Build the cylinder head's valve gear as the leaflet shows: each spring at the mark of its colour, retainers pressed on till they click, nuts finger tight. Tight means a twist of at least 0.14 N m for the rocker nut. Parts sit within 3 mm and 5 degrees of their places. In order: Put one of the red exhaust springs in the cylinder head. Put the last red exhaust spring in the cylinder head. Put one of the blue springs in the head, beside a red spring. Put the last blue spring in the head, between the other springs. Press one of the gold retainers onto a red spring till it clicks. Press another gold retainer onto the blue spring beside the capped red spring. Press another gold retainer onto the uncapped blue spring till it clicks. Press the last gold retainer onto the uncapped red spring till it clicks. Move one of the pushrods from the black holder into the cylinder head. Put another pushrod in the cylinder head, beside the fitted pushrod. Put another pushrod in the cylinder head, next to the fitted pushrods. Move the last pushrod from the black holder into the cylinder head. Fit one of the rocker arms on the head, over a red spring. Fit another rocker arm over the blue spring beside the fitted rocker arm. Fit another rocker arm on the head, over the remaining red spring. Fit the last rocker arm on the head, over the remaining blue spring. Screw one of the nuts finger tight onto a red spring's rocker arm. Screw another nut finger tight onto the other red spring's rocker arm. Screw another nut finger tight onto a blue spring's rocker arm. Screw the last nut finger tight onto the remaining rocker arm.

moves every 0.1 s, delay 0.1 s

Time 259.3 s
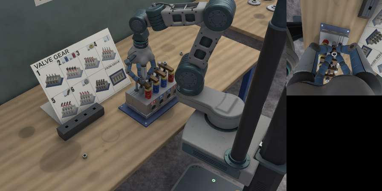C541 R499699504500600500466500594025t500478657i522500657m500522658r478500658e565614481

R500500500500442500500
R500500500500442499500
R500500500500443499500
R500500500500443500500
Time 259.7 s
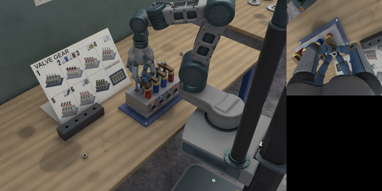C541 R499699505500600501406500534025t500478657i522500657m500522658r478500658e566613488

R500500500499442500500
R500500500499442500500
R500500500500443500500
R500500500500443500500
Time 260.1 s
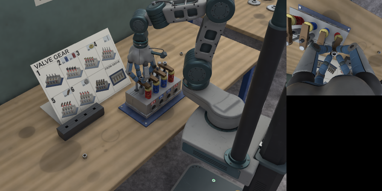C541 R499699505500600500413500450025t500478657i522500657m500522658r478500658e567613493

R500500500500443500500
R500500500500443500500
R501500500500442500500
R500500500500442500500
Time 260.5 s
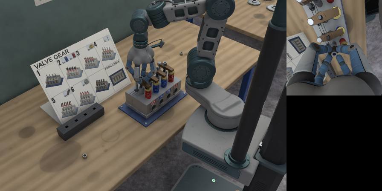C541 R499699505501600500481500402025t500478657i522500657m500522658r478500658e567612497

R500500500500443501500
R500500500500443500500
R500499500500443500500
R500500500500450500500
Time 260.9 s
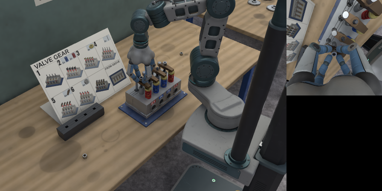C541 R499699505500600500563500422025t500478657i522500657m500522658r478500658e568612500

R500500500500460500500
R500499500500476501500
hold
R500500500500499500500
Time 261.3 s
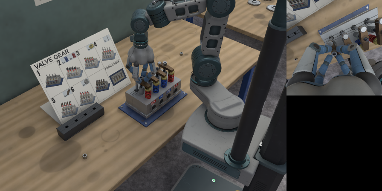C541 R499699505500600500592500462025t500478657i522500657m500522658r478500658e568612501

hold
Rt500503500i497500500m500496500r505500500
R500500500500503500500t500505500i495500500m500494500r506500500
R500501500500506500500
